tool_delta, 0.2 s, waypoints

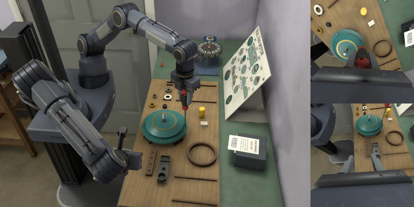R -129 746 594, 12 71 70, 99 0 -16, 50. L 71 755 874, 0 100 0, 71 0 -70, 33. Base. Camera 958, -4 66 75, 100 6 0

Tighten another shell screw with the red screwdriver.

R500500500500500500500 L501498505500500561467 B500500500
